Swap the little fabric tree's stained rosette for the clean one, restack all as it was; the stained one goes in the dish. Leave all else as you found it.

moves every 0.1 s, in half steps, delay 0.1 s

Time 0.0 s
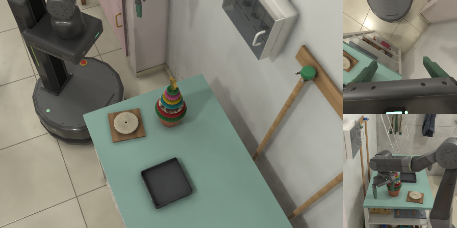C561 R482798540500600500541500591110e398706560

hold
B504496500
B512487500
R500500496 B523476500
B532468500
B536464500
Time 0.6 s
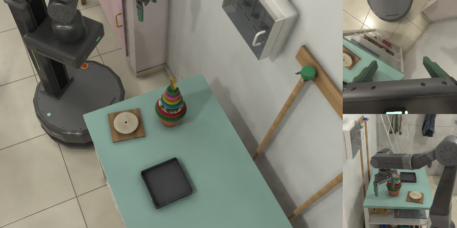C561 R485797532500600500541500591110e400706553

B533467499
B525474499
B514486500
hold
hold
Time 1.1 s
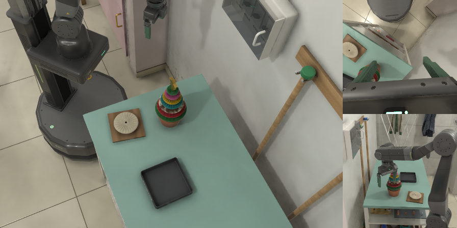C561 R492798512500600501541500591110e408706533

hold
hold
hold
hold
hold
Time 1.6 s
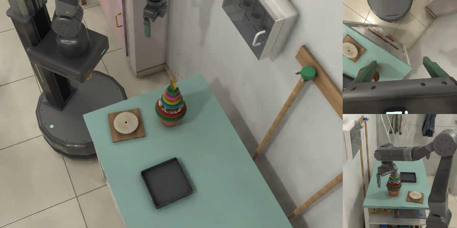C561 R492798514500600500541500591110e408706533

R498492499499494502500
R499482497496484503460
R500472496496476505460
R501466489495468506460
R502466483495464506460
R504466478493464505460
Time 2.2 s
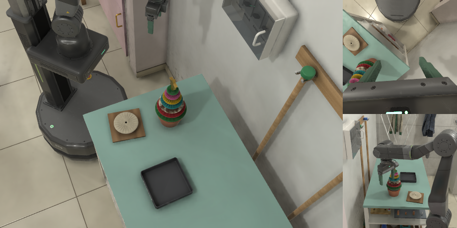C561 R492792512497600497525504597080e408706533

R504470473493464505466
R506474470494464508500
R508478466492464507500
R507482463493464505500
R507484463493464505500
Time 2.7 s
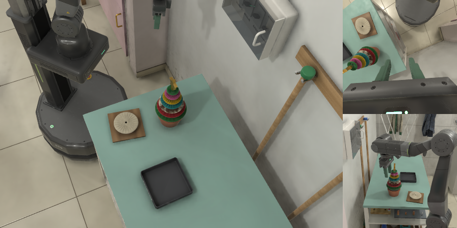C561 R494785505493599489490510599036e410706533

R508486461492466507500
R509488462492466507500
R510490461495464506500
R508492460495464506500
R508494460493464505500
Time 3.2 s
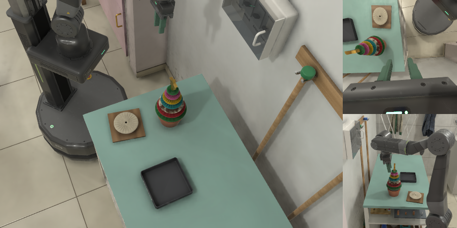C561 R497781495493598481458515589036e414707532

R510496461493464505500
R510496461492464507500
R510496461492464507500
R510496461493464505500
R510498461493464505500
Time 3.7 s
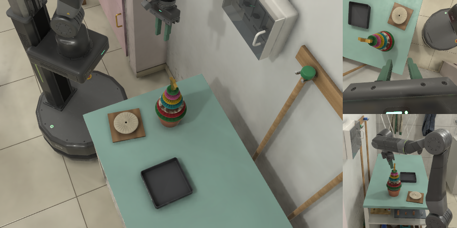C561 R500780484495596472429516569036e418707531

R510498461493464505500
R510498461493464505500
R510498461493464505500
R510500461493464505500
R510500461493464505500
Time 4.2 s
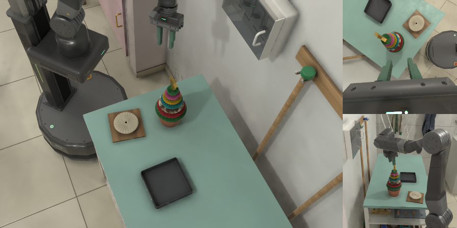C561 R503780473500594466410515540036e420708529

R510500461492464507500
R510500461492464507500
R511500463495464506500
R511500463493466505500
R511502463493464505500
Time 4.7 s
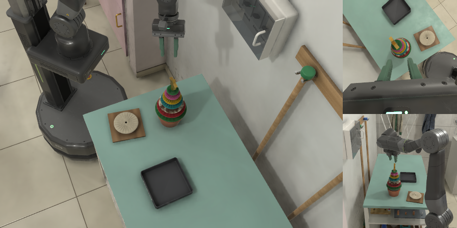C561 R507780462507592461401510507036e423708526

R511502463493464505500
R511504463493464505500
R511506463493464505500
R510508465493466505500
R508508470495470506500
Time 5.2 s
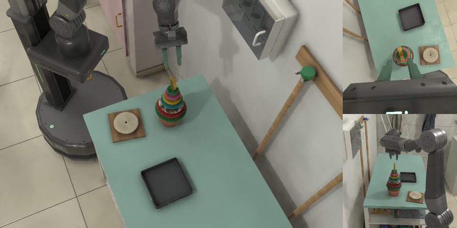C561 R511782452516590459404504473036e425709523

R505512480496480505500
R502512487497488501500
R500508496
hold
hold
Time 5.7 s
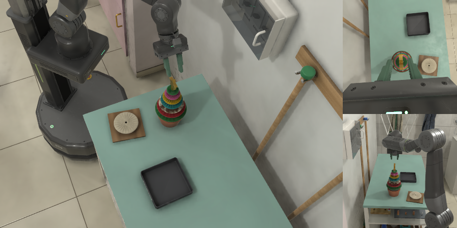C561 R512785447520589459410500457036e427710521

hold
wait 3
R496496503
hold
hold
hold
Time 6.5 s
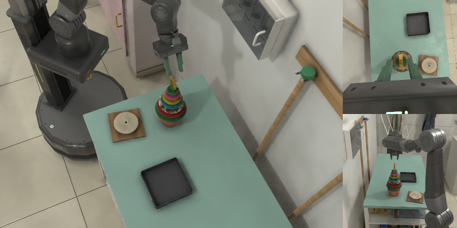C561 R512784447520589459410500457036e427710521

R498510499
R497524496
R498540495
R499552497
R498558499
R497556501
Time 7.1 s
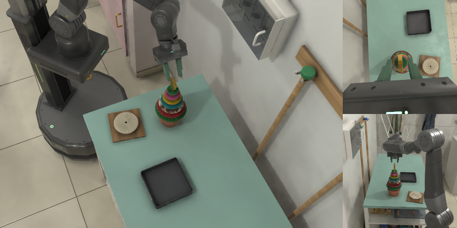C561 R512792446520589459410500457036e429711520

R497542501
R499526502
R499514502
R497506501
R497502501
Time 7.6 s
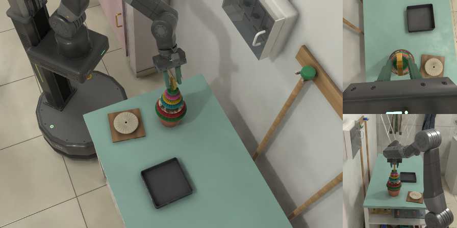C561 R512803446520589459410500457036e432712518

hold
hold
R499498502500500500472
hold
R497498501
hold
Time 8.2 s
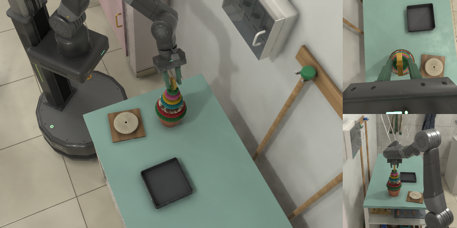C561 R512803446520589459410500457033e433712518

hold
hold
R497498501500500500496
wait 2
R497490501
R497482501
R498470504
R499468502
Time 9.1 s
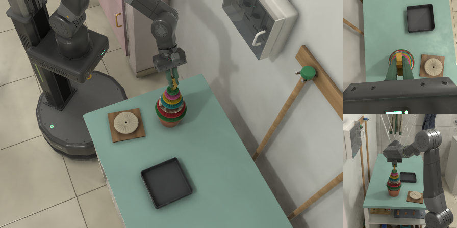C561 R512801446520589459410500457012e432712518

R499476502
hold
hold
hold
R486500482500502500500
R473500460
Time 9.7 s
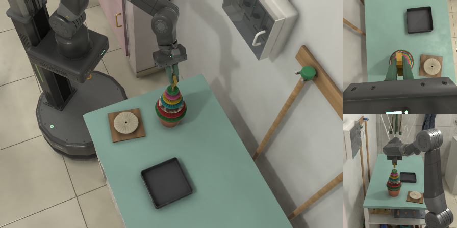C561 R512797446520589459410500457012e431711519

R456502434500504500500
R444504417500506500500
R439510410500506500500
R438514408497506501500
R440520409497508501500
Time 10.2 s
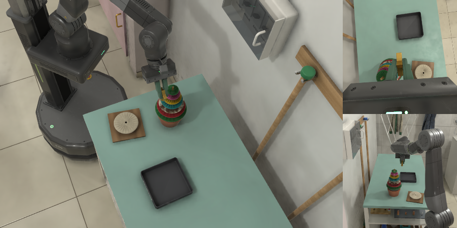C561 R501799428518589459408500460012e430712512

R441526411500508500500
R442534414500508500500
R443540417498508499500
R445548420497508501500
R450558425499506502500
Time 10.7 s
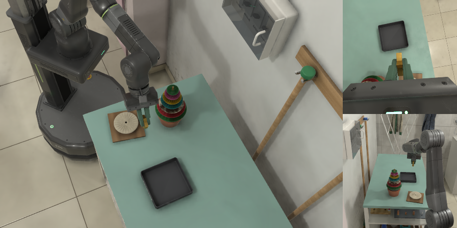C561 R486807403515589458406500467012e432717499

R454570431500504500500
R459576438
R465584449
R469592458
R475598468
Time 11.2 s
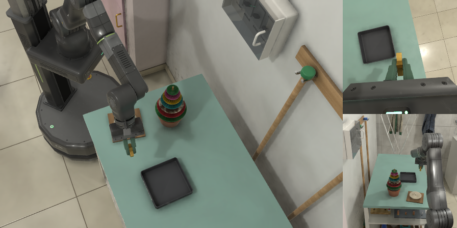C561 R475827384514589457405500470012e435726482

R481602475
R487604485
R491600491
R495578496
R497554501
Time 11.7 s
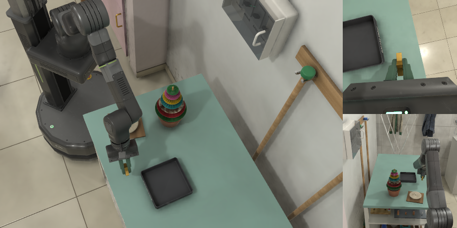C561 R470855377513589457405500470012e441740467

R498526504
R499510502500500500524
R499500502
hold
hold
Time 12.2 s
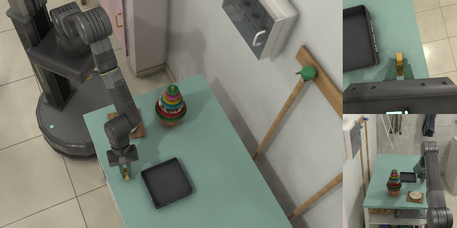C561 R470863377514589457405500470024e443744463

hold
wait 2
R499478502
R500454504498500499526
R502426505
R503406508500500500500
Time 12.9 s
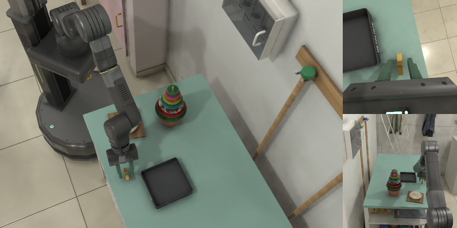C561 R470859377514589457405500470036e442741465

R504394511
R508392515
R512394521
R516398528
R521402535
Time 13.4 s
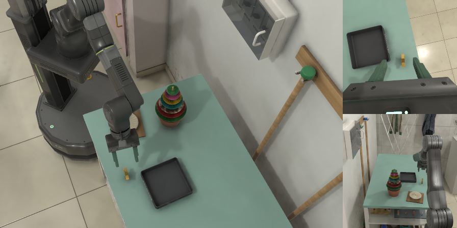C561 R472832380514589457405500470062e436729478

R526406542
R532414553500502500500
R537424562500504500500
R545438573500506500500
R549452582500506500500
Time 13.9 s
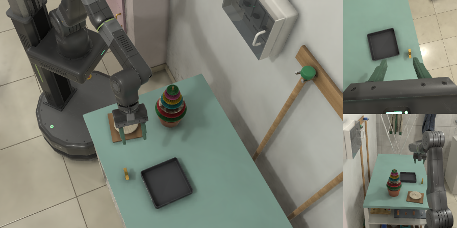C561 R480808393513589456404500471062e432719493

R553470588500506500500
R554484591500506500500
R555492589500506500500
R555498589500506500500
R554502591502506501500
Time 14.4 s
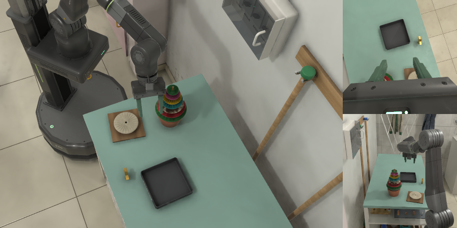C561 R494800416510589455403500477062e432714507

R556500591501506498500
R554502591501506498500
R552504585
R541506567
R526508544
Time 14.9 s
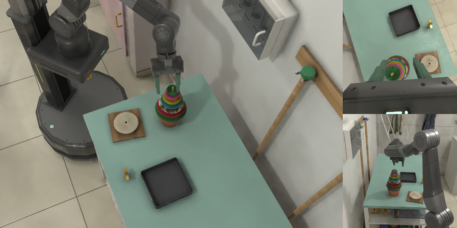C561 R508801440508589455402500482062e435713516

R512506521
hold
R499498502500500500500
hold
R497500501
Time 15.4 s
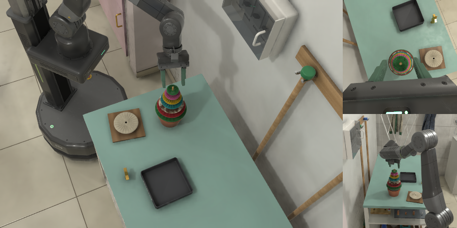C561 R512803446508589455402500482062e437714518

R497516501
R498532499
R498538499
R497536501
R497522501
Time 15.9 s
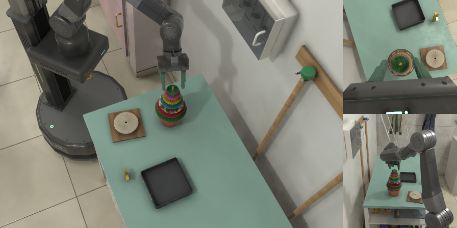C561 R512808446508589455402500482062e439715517

R499508502
hold
R497500501
R497500501500500500475
hold
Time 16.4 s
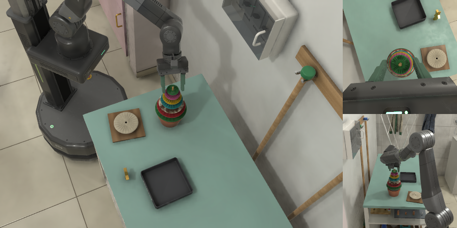C561 R512812446508589455402500482062e440715516

hold
hold
hold
hold
hold
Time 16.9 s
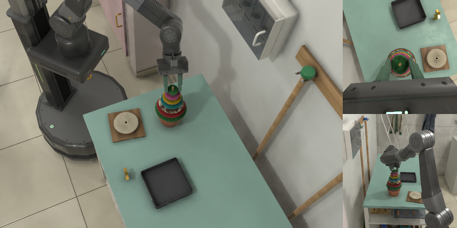C561 R512812446508589455402500482040e440715516

hold
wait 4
R497482501
R497464501
R499456502
R499460502
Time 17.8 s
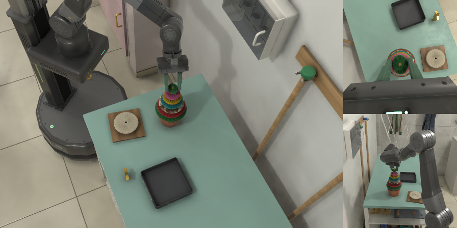C561 R512808446508589455402500482038e439715517

R499476502
hold
hold
hold
R485498517
R468500538500496500500
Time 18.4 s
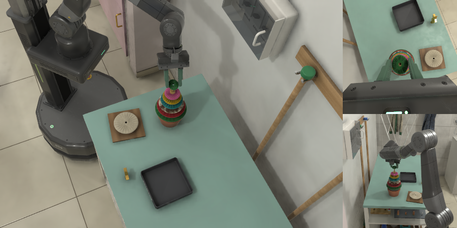C561 R512803446508589455402500482038e437714518

R452506561500494500500
R442518574500492500500
R445546573500490500500
R452572561500492500500
R467592544
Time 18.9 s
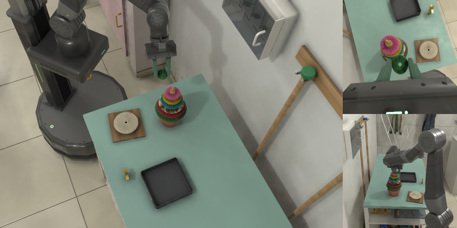C561 R500808461511589456403500476038e425709525

R477602529
R484608519
R489610513
R495610506
R496610503
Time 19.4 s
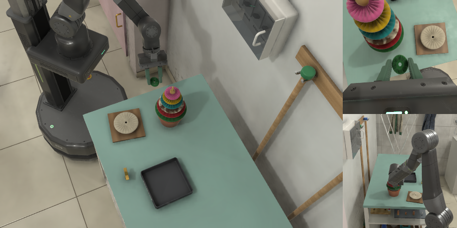C561 R494836469511589455403499475038e437713522

R497608501501498498500
R497604501
R496582503
R499556502
R499528502
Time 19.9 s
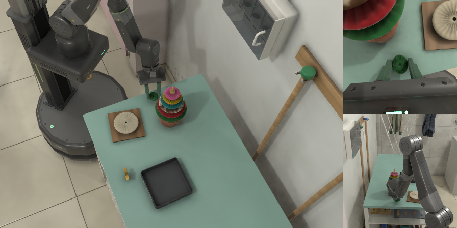C561 R494864469511589456403500474038e458727508

R500510500500500500524
hold
hold
hold
R497498501
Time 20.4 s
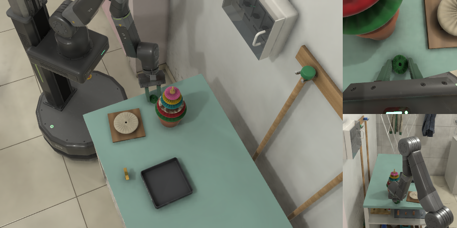C561 R494868469511589456403500474046e461730505

hold
hold
hold
R499480502
R500454500
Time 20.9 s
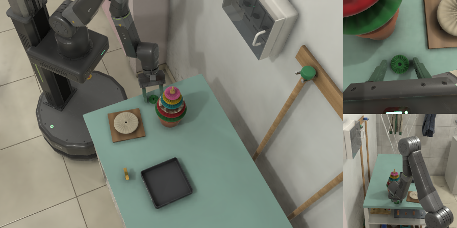C561 R494867469511589456403500474062e461729505

R498426499
R499406497500500500474
R501396498
R502394496
R503394495
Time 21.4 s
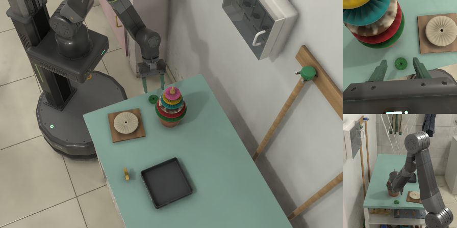C561 R494845468512589456403500474056e446718517

R504394495
R506396492
R509396486
R514398480500502500500
R519402474500504500500
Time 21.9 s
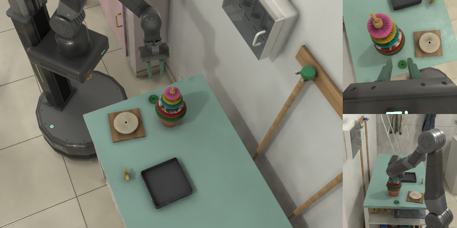C561 R496816466512589456403500474036e426709525

R527420462500506500500
R535442450500508500500
R546472438500510500500
R553494432497510501500
R544508441
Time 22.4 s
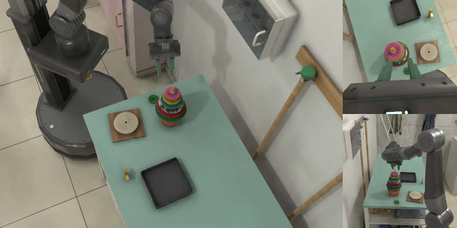C561 R506801453509589456402500481036e427710523

R528512460
R511506481
hold
hold
R499498502
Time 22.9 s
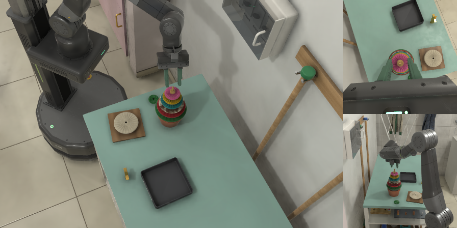C561 R512803446508589455402500482036e437714518

R500500500
R499510502
R496522503501500498500
R497538501
R497546501
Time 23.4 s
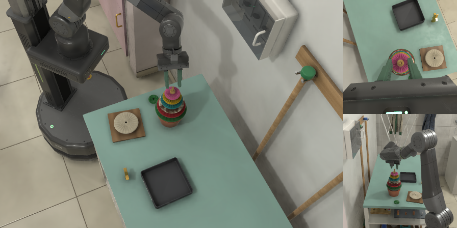C561 R512806446508589455402500482036e437714518

R499540502
R499526502
R497514501
R497506501
R497502501
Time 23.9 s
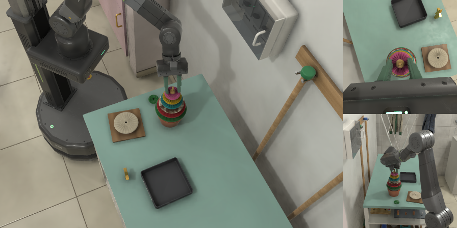C561 R512814446508589455402500482036e441716516

hold
R497498501500500500481
hold
hold
hold
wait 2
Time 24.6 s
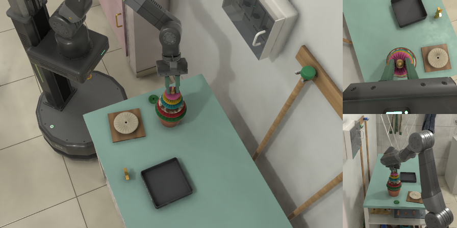C561 R512815446508589455402500482020e441716516

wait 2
R499488502
R497474501
R497458501
R497448501
R499454502
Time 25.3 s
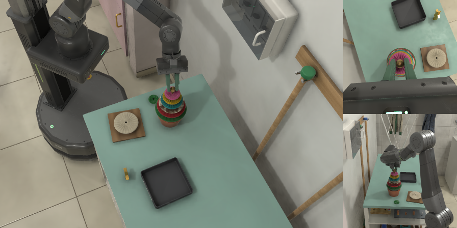C561 R512810446508589455402500482020e439715517

R500468500
R497484501
R497492501
hold
hold
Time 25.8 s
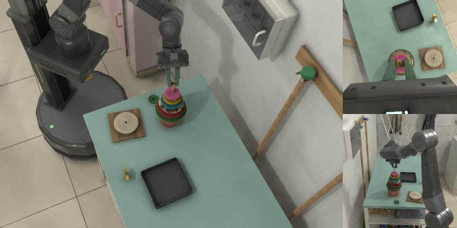C561 R512802446508589456402500482020e436713518

R487500518500498500500
R471500537500496500500
R453504560500494500500
R444516575500492500500
R445542573500492500500
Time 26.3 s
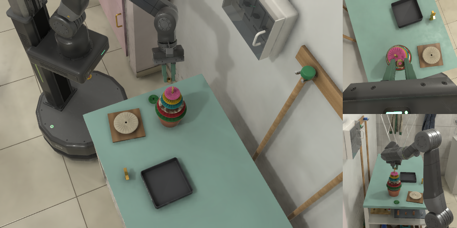C561 R506803453509589456402500480020e430711522

R452568561500492500500
R465588545
R476600531
R486606520
R489608513
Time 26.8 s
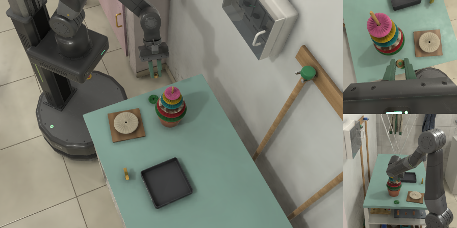C561 R495822468512589456403500474020e427710525

R492608507
R496608503
R499606502
R497602501
R496580503
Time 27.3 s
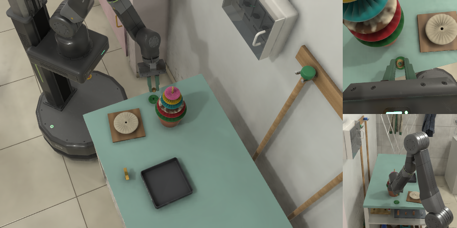C561 R494851469511589456403500475020e449720516

R499552502
R499526502
R499510502500498500516
hold
hold
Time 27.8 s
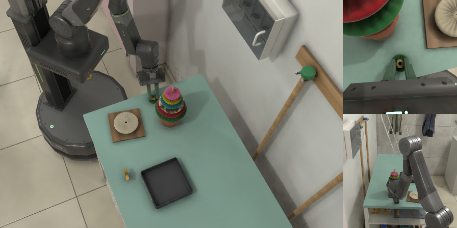C561 R494865470512589456403500474020e459727507

R498498499
hold
hold
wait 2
R500480500
R500456500500500500540
